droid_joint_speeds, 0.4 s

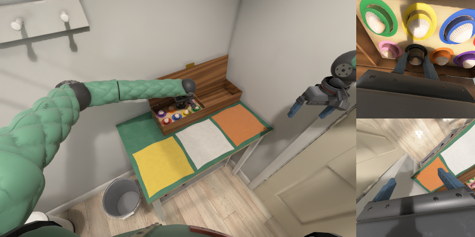R joints -26 142 -10 126 119 -32 28, 563 -480 343, 0 0 -100, 0 100 0, 110. L joints 69 21 -94 84 -133 77 -85, 865 7 86, 35 16 -92, -41 91 0, 40. Torso joints 838. Base. Head 2 50. Camera 142 -1 812, 64 2 -77, 3 -100 0

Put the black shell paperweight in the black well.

[0.00, 0.00, 0.00, 0.00, 0.00, 0.00, 0.00, 0.00, -0.02, -0.01, -0.01, -0.04, -0.02, -0.03, 0.00, 0.69, 0.000, 0.000, 0.000, 0.000, 0.00, 0.00]
